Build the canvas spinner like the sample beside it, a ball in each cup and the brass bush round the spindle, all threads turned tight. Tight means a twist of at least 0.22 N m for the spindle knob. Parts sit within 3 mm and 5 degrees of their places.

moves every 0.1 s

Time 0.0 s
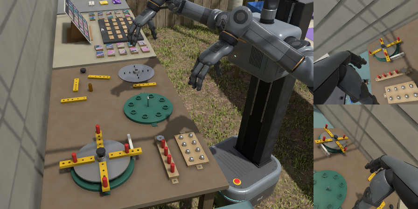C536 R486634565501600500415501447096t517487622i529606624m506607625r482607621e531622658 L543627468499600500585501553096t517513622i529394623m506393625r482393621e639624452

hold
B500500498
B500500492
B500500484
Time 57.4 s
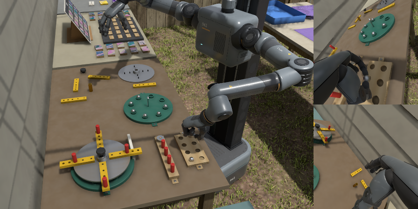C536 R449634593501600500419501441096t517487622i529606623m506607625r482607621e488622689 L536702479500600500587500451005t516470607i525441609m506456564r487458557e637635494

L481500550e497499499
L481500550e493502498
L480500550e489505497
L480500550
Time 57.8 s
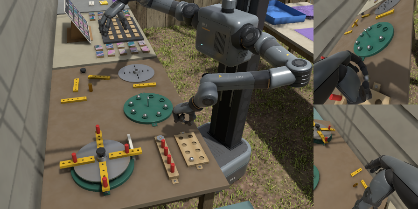C536 R449634593501600500419501442096t517487622i529606623m506607625r482607621e488622689 L528702501500600500587500451005t516470607i525441609m506455563r486458556e635636493

L480500550500500500500
L481500550
L481499550
L481500550
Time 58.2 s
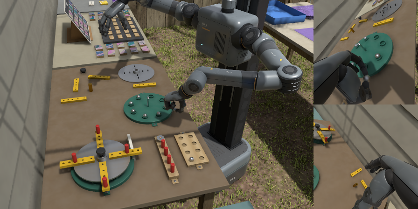C536 R449634593500600500419501442096t517487622i529606623m506607625r482607621e488622689 L519702524501600500587499451005t516470607i525441609m506455563r486458556e626643491

L480501550
L481502550
L481504550
L481510548
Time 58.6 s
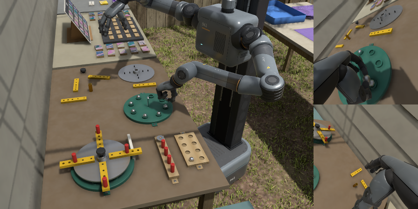C536 R449634593500600500419501442096t517487622i529606623m506607625r482607621e488622689 L511703546501600500587499451005t516470607i525441609m506455563r486458556e612654493

L483515542
L490519527
L496521511
L500514502
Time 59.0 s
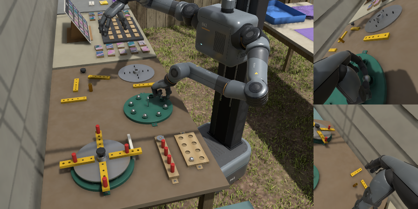C536 R449634594501600500419501442096t517487622i529606623m506607625r482607621e488622689 L506711559501600500587499451005t516470607i525441609m506455563r486458556e602663497

hold
hold
hold
hold
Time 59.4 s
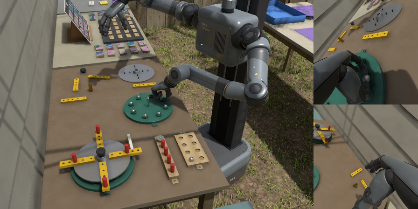C536 R449634593501600500419501441096t517487622i529606623m506607625r482607621e488622689 L506712559500600500587500451005t516470607i525441609m506455563r486458556e603664497

Rr500499500
Rr502480501
Rr504449488
Rr505438458
Rr503459448
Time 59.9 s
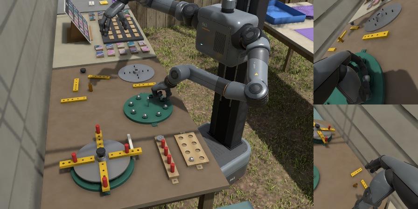C536 R449634593501600500419501441096t517487622i529606623m506607625r486554607e488622689 L506712559500600500587500451005t516470607i525441609m506455563r486458556e603664497

Rr500486461
hold
Rr500500495
R498500500t500503501i500498501m500497500 Lt502494498i499507496
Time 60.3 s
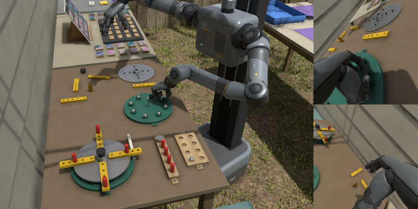C536 R449634593501600500419501441096t517487622i529606623m506607625r487540568e488622689 L506712559500600500587500451005t516470607i525441609m506455563r486458556e603664497

R485500498t500508502i499492501m500492500 L500501500t501498500i500502499
R469500495t500512502i499489501m500488500 Lt500501500i500499500
R454501492500499500500t500510501i499488500m500488500 Lt500501500
R444505490500498500500t500511500i499489500m500488500 Lt500502500i500498500
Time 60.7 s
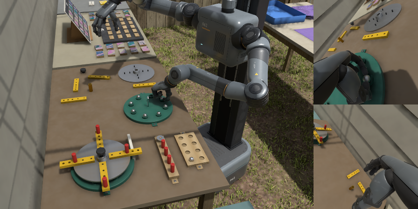C536 R437634592501600500419501441080t517498624i528594625m506595625r487540567e484625683 L506712559500600500587500451007t516471607i525440609m506455563r486458556e603664498

R443514490t500509500i499488500m500488500 Lt500503500i500497500
R448526492500498501500t500510500i499488500m500488500 Lt500505501i501496500
R458539494t500511500i499489500m500488500 Lt500504500i500496500
R470550496499498501500t500509500i500495500m500494500 L500499500t500504500i500496500
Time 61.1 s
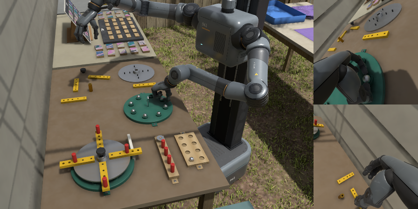C536 R415645588501600501421501439053t517510624i526579625m506580625r487540567e480631672 L506712559500600500587500451013t516475607i526436609m506455563r486458556e603664497

R483557497499498501500t500509500i500495500m500495500e501520503 L500495500i500498500
R492561499500498501500t500502499m500497499e504520509 L501490499t500498500i500499500m500501505r500501504
R498561500t501515497i499488498m500489497r500500498e505521510 L503482491500499500500t501497500m500500506r500502506e505486493
R500561500499499501500t500502500i500499500m500498500r500499500e505523508 L506476479500498500500m500500506r500502507
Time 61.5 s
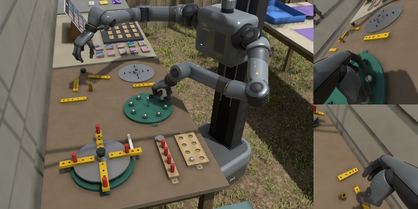C536 R410671588501600501423501436036t517520623i526572624m506573623r487541566e481640674 L507708557500600500587500451013t517475607i526434609m506456567r487459560e604661496

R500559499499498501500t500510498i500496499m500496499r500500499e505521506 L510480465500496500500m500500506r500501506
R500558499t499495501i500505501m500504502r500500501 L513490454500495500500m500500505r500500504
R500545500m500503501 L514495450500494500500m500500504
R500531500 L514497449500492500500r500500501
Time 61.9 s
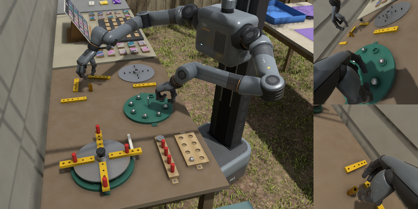C536 R410695588500600500424500435035t517522623i526573625m506573624r487540567e483649675 L511702538500600500591500458012t517474607i526434609m506456574r487460566e616651492

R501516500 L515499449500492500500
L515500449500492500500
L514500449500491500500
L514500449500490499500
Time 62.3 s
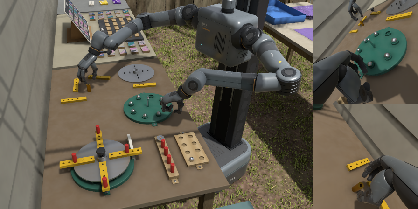C536 R410699587500600500424500435038t517519624i526574625m506574625r487540567e483650675 L518702516499600500595501470012t517474607i526434609m506456575r487460566e629643492

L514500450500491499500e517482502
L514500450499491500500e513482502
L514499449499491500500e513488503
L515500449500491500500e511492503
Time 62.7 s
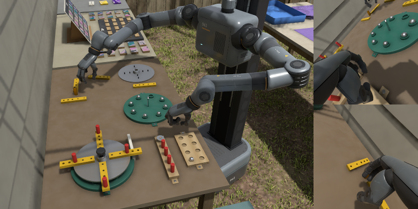C536 R410699588500600500424500435038t517519624i526574625m506574625r487540567e483650675 L523702493500600500599500484012t517474607i526434609m506456575r487460566e635637493

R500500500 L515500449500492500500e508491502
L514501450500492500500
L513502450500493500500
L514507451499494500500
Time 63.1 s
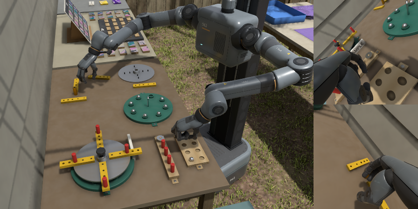C536 R410699588500600500424500435038t517519624i526574625m506574625r487540567e483650675 L530702470500600501600500496012t517474607i526434609m506456575r487460566e637635493

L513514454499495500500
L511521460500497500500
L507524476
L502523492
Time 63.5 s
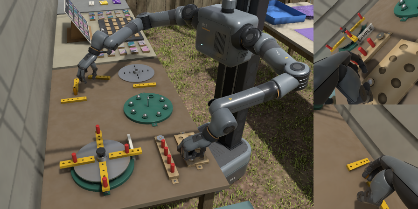C536 R410699587500600500424500435038t517519624i526574625m506574625r487540567e483650675 L534710454500600501600500500012t517474607i526434609m506456575r487460566e634640493

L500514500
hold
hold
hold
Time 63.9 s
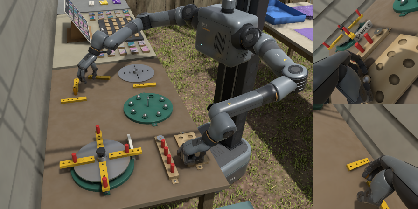C536 R410699588500600500424500435038t517519624i526574625m506574625r487540567e483650675 L534714454500600500600500501012t517474607i526434609m506456575r487460566e634642493

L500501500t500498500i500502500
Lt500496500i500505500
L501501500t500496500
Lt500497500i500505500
